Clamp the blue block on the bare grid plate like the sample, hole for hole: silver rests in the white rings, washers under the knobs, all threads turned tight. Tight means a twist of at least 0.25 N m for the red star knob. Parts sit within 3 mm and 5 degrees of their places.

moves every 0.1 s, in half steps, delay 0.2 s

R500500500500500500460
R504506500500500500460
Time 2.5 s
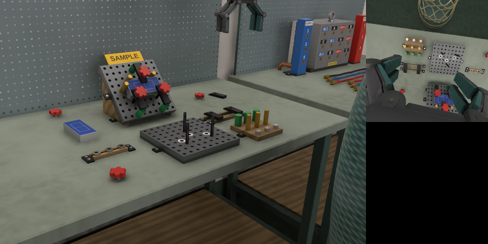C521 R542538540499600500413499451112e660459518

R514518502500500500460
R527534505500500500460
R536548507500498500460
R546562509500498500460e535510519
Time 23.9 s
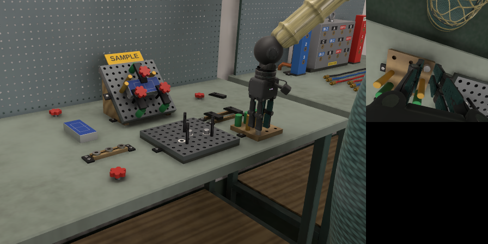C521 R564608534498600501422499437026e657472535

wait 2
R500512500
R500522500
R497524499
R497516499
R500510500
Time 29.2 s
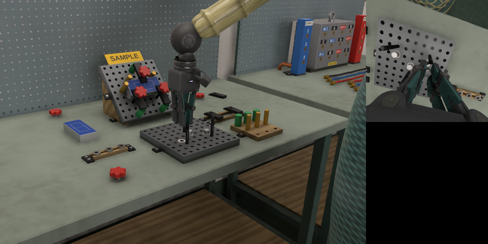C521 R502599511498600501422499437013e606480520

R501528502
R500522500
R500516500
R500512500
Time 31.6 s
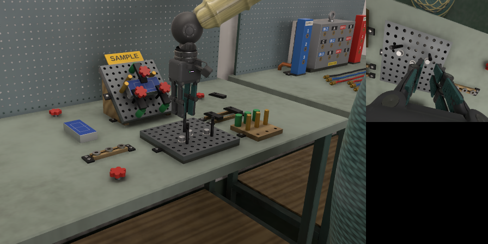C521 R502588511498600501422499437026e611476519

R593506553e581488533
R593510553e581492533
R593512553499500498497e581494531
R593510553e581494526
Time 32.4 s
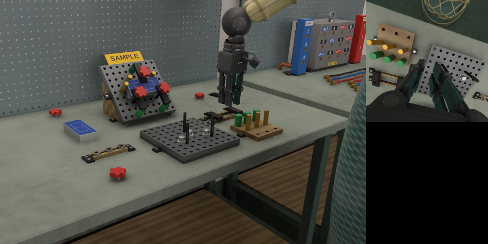C521 R537588532498600501422499437023e646471531

R548530526e531508514
R522530514e507508510
R506524504
R499516498
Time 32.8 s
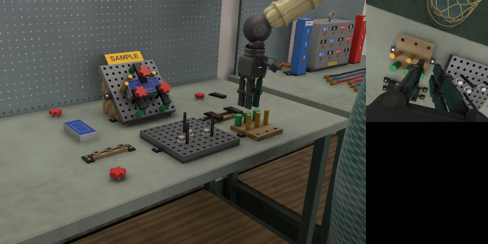C521 R555593542498600500422499437023e659473536

R499510498
hold
hold
hold
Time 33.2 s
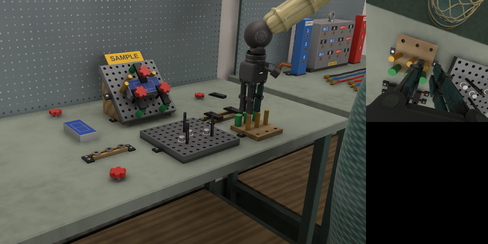C521 R556598543499600501422499437023e658474537

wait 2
R498512501
R500524500
R500530500
R500528500
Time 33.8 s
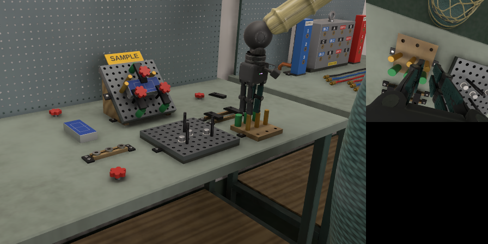C521 R556599543498600501422499437023e657474537

R500522500
R500516500e494508507
R499510498e499506507
R499506498
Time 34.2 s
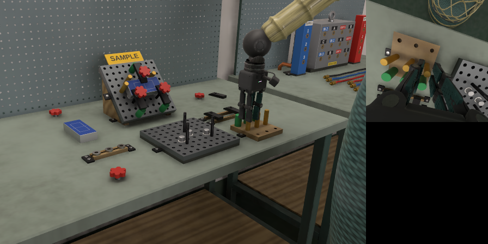C521 R556605543499600501422499437023e654475538

hold
hold
R502500499500500500477
hold
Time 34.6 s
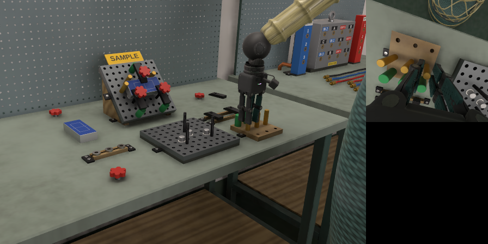C521 R556606543499600501422499437023e654476539

hold
hold
hold
hold
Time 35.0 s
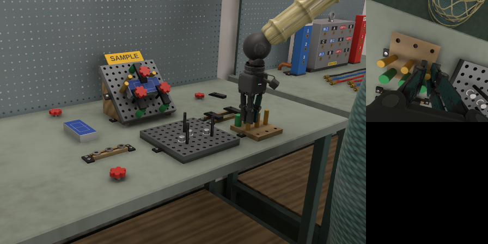C521 R556607543499600501422499437011e654476539

R500484500
R497468499
R487452495
R471442489e502486486
R445442482e477490484
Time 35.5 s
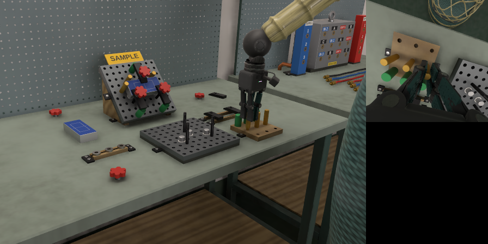C521 R556603543499600501422499437010e655475538

R424454474e449494482
R410464469e433498480
R410470467e430500482
R410472467e427502481
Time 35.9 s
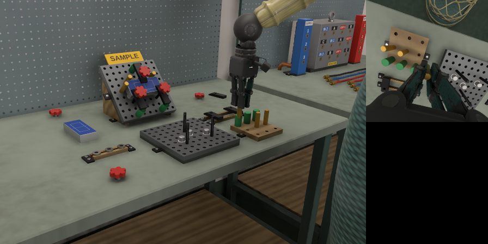C521 R545592539499600501422499437010e650473534

R408476468e426506479
R407478466e425510477
R407478466e427512477
R407480466e426516475
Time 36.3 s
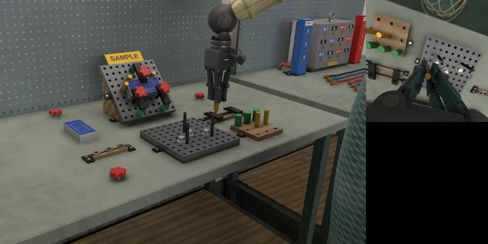C521 R525586532499600501422500437010e634474530

R408486468e425520476
R410502469e424524478
R420522471e427530481
R452548483e448530493
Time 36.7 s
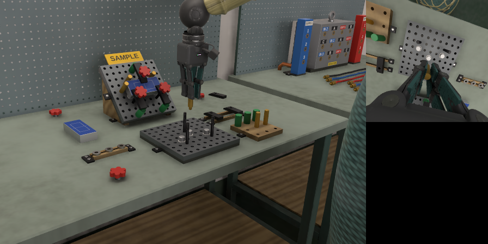C521 R505582524499600500422500437010e617477525

R485566496e471526505
R504566503501500502500e483520510
R505554502e486518509
R502538499
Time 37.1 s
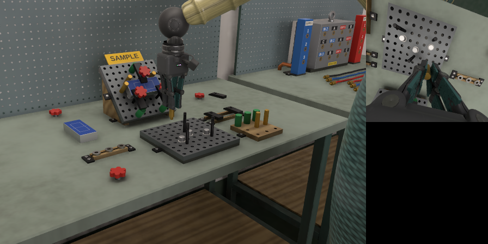C521 R493591520499600501422499437010e604484523

R500524500
R503512501
R502506499
hold
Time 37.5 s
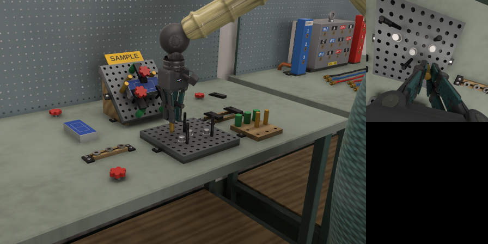C521 R494600521499600501422499437010e602487524

hold
hold
hold
hold
R500500500
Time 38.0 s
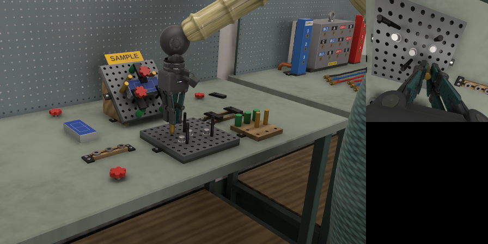C521 R494601521498600501422499437010e601487524

R500502500
R499504498
R499504498
R500504500
R500506500
R500508500
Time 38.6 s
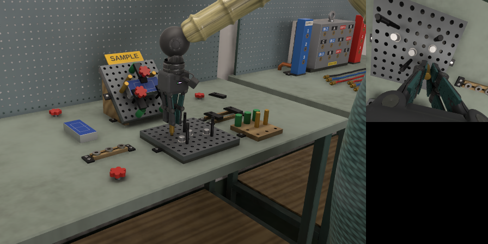C521 R494602520499600501422499437010e601487524

R500508500
R500508500
R500508500
R500506500
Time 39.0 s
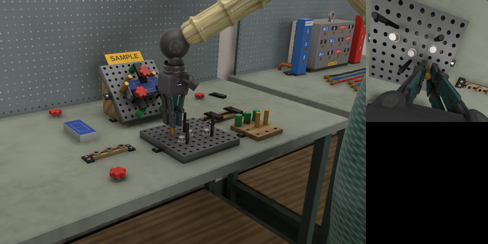C521 R494604520499600501422499437010e600488524

hold
hold
R500502500500500500513
hold
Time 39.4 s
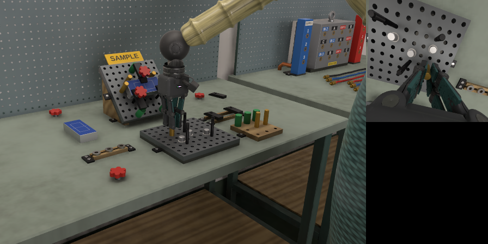C521 R494605521499600501422499437010e600488524

hold
hold
R499492498
R499478498
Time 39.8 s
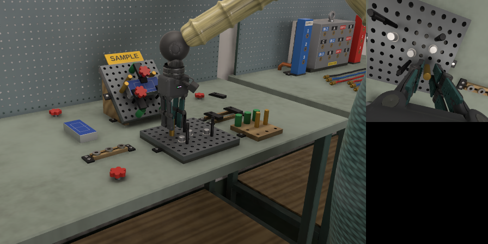C521 R494605521499600501422499437024e600489524

R500456500e515486500
R500434500e522478496
R511430506500502500500e531472496
R533440513e546468503
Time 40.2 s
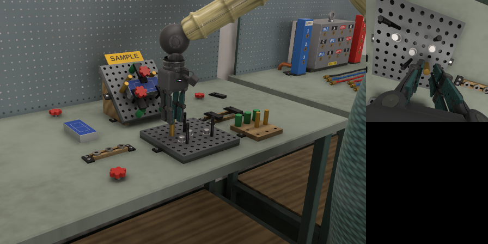C521 R493598520499600501422499437024e602487524

R557460527500504500500e561468511
R580484538500508500500e573470519
R590500542500508500500e576476522
R595504542499508498500e579478523
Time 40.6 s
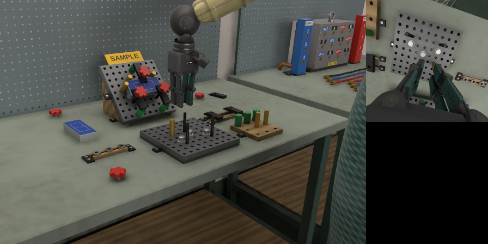C521 R503587525498600501421499439024e611480524

R594502540499508498500e578480521
R593502543500508500500e578480516
R593504543500508500500e580484516
R593504543499510498500e579486514
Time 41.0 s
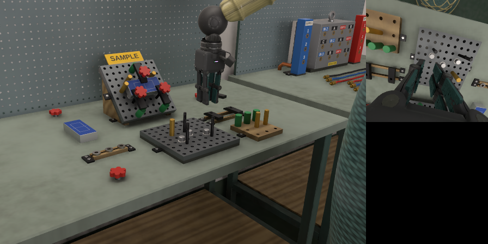C521 R523588534498600501417499444024e629475529

R592504541499510498500e578490512
R593502543501508497500e582490510
R595504542501508497500e581494508
R592504541500508500500e580496507
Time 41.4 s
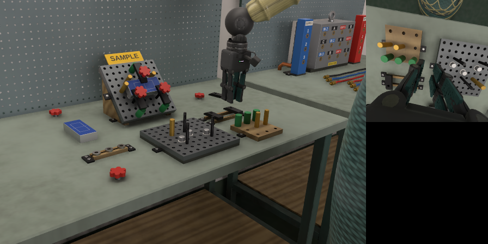C521 R541589542498600501414499449024e647472532

R589508540500508500500e578498506
R588510541501508497500e573500506
R573518532501506497500
R550528523499506498500
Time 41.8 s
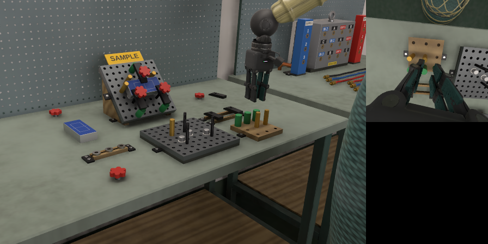C521 R561590551498600501411498455024e665471534

R526528512
R509524505502502499500
R502518499502502499500
R499510498
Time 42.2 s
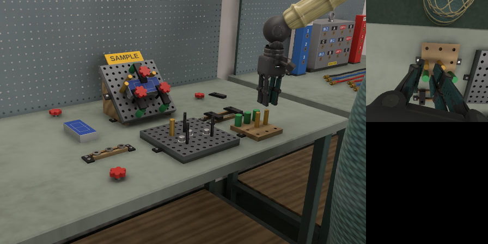C521 R573595557498600501409499458024e674472535

R498506501
hold
hold
hold
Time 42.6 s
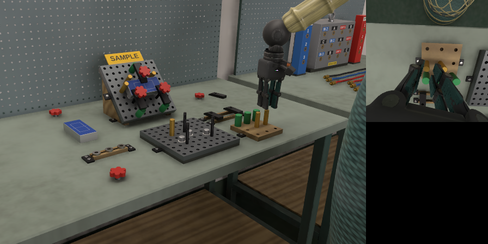C521 R574598557499600501409499459024e672472536

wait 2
R502510499
R502522499
R500530500e491512513
R500530500
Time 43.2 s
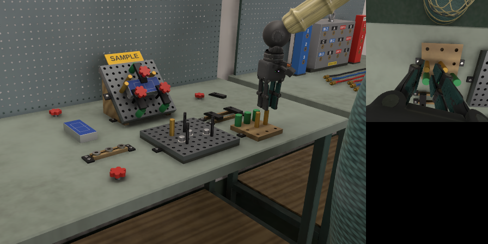C521 R574599557499600502409499459024e672472536

R500522500
R499514498
R499510498
R500506500
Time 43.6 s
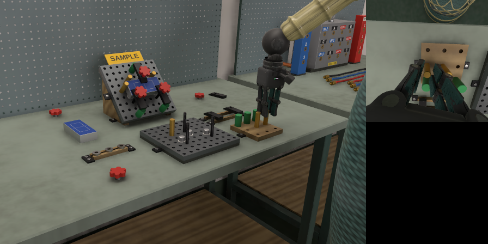C521 R574605557499600501409499459024e669474538

hold
R500500500500500500476
hold
hold
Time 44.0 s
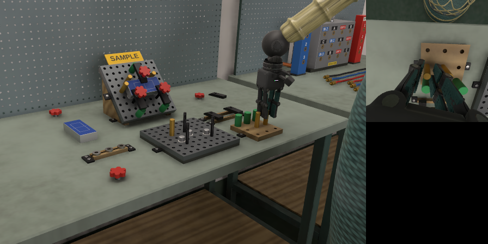C521 R574606557499600502409499459024e668475538

hold
hold
hold
R499484498
R499466498
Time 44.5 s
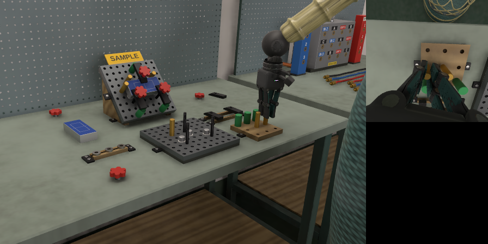C521 R574606557499600501409499459011e668475538

R500442500e529486486
R497424499e534484482
R479416492e516480477
R457424485e487482477
